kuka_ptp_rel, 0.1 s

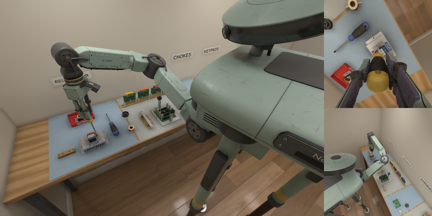R joints 13 108 -71 92 -71 108 -136, 630 291 204, 1 -1 -100, -65 76 -1, 31. Torso joints 594. Base. Camera 66 419 637, 53 -56 -64, -71 -70 3

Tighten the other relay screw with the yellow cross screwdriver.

PTP_REL {A1 0.61, A2 1.09, A3 -1.10, A4 0.16, A5 1.13, A6 -1.63, A7 11.23}
GRIP(0.0)
SET_torso({t1 1.2})
